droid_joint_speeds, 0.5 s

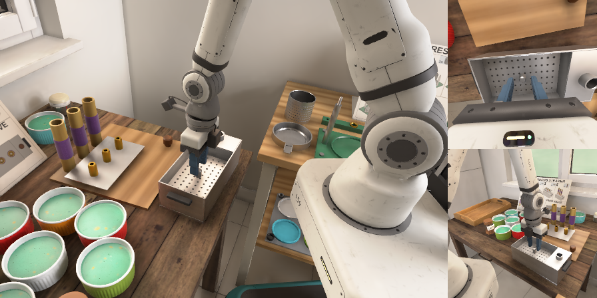R joints 34 32 134 0 14 -6, 368 -208 51, 0 0 -100, -48 -88 0, 37. Torso joints 534. Base. Camera 418 365 561, -15 -77 -62, -99 11 9

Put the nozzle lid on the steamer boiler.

[-0.07, -0.15, -0.45, 0.00, 0.60, 0.01, 0.66, 0.000, 0.000, 0.000, 0.000]
